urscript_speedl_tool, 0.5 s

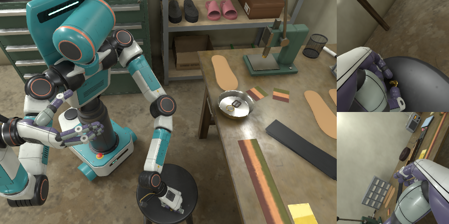R -199 412 342, 71 -9 70, 70 19 -69, 93, tips 15 -10 122, 21 103 119, 4 105 123, -13 105 119, -28 101 98. L 15 1091 327, 0 100 0, -92 0 40, 5, tips 17 -30 104, 18 -65 104, 6 -36 87, -9 -31 78, -18 -32 71. Camera 1536, 0 77 63, 100 0 0

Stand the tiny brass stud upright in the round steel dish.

speedl(in_tool([0.000, 0.000, 0.000, 0.00, 0.00, 0.00]), a=5) # right
rq_move(0) # right
set_thumb([0.000, 0.000, 0.000]) # right
set_index([0.000, 0.000, 0.000]) # right
set_middle([0.000, 0.000, 0.000]) # right
set_ring([0.000, 0.000, 0.000]) # right
set_little([0.000, 0.000, 0.000]) # right
speedl(in_tool([0.001, 0.001, 0.001, 0.00, 0.00, 0.00]), a=5) # left
rq_move(254) # left
set_thumb([0.000, -0.012, 0.001]) # left
set_index([0.002, 0.011, -0.002]) # left
set_middle([0.000, 0.000, 0.000]) # left
set_ring([0.000, 0.000, 0.000]) # left
set_little([0.000, 0.000, 0.000]) # left
